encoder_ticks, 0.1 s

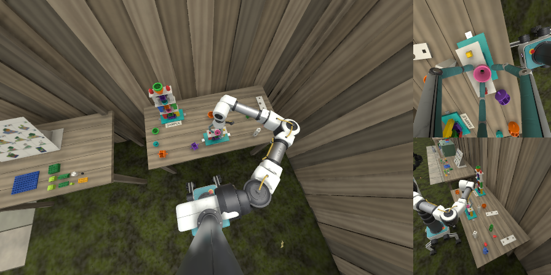R joints 82 53 -80 107 -98 92 103, 488 -190 133, -1 0 -100, -64 77 0, 50, tips 0 -31 199, 27 17 200, -26 16 199. Torso joints 282. Base. Camera 113 -21 1081, 35 -8 -93, -23 -97 0
2987,2650,1140,3263,938,3099,3222,50,0,-31,199,27,17,200,-26,16,199,282,0,0,2048

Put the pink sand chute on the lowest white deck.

2988,2652,1141,3265,940,3102,3223,51,0,-30,199,28,17,200,-29,18,200,282,0,0,2048
